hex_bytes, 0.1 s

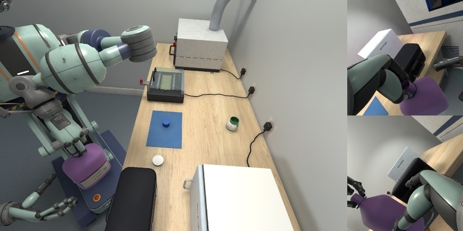R -343 572 169, 61 1 79, 79 0 -61, 96, tips 15 -12 123, 21 106 124, 4 106 125, -13 107 122. L -289 467 256, -1 100 0, -80 -1 60, 14, tips 15 -30 124, 24 -59 126, 6 -60 125, -10 -43 56. Camera 697, 4 74 67, 100 -5 0

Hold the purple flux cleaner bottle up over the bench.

800800800800800800000800800800800800800800800800800800800800800800800800800FEB800800800800800800800800800800800800
